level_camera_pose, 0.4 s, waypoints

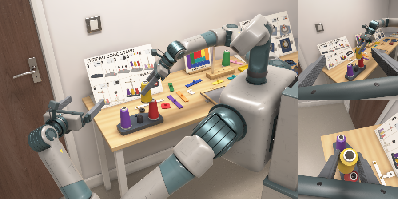R -80 804 1399, -65 76 -2, -3 0 100, 45. L -278 625 1025, 32 9 94, 95 -3 -32, 128. Base. Camera 1019, -3 52 85, 100 6 0
R480701600435576498497500600045 L430656506532509594595497468128 B500500500

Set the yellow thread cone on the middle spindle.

R470712599436576498497500600035
